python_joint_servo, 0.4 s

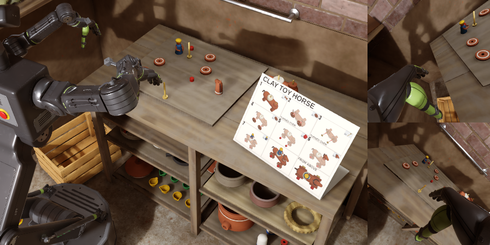R joints 19 118 -24 138 76 -42 53, 354 -348 196, 0 0 -100, 100 0 0, 96, tips 15 -12 123, 21 106 124, 4 106 125, -13 107 122, -28 104 102. L joints 62 17 -46 94 30 -99 45, 575 85 171, 0 0 -100, -100 0 0, 96, tips 15 12 123, 21 -106 124, 4 -106 125, -13 -107 122, -28 -104 102. Torso joints 352. Base. Camera -772 -1171 1359, 62 36 -70, 47 -88 -3
right.servo_j([0.339, 2.054, -0.415, 2.409, 1.328, -0.735, 0.919])
right.gripper.move(0.096)
right.move_thumb(0.015, -0.012, 0.123)
right.move_index(0.021, 0.106, 0.124)
right.move_middle(0.004, 0.106, 0.125)
right.move_ring(-0.013, 0.107, 0.122)
right.move_little(-0.028, 0.104, 0.102)
left.servo_j([1.075, 0.304, -0.795, 1.636, 0.516, -1.727, 0.787])
left.gripper.move(0.096)
left.move_thumb(0.015, 0.012, 0.123)
left.move_index(0.021, -0.106, 0.124)
left.move_middle(0.004, -0.106, 0.125)
left.move_ring(-0.013, -0.107, 0.122)
left.move_little(-0.028, -0.104, 0.102)
torso.move(0.352)
base.move(0.000, 0.000, 0.000)

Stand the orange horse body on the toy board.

right.servo_j([0.339, 2.054, -0.420, 2.404, 1.330, -0.730, 0.913])
left.servo_j([1.077, 0.300, -0.798, 1.631, 0.515, -1.726, 0.787])
base.move(0.002, -0.005, -0.009)
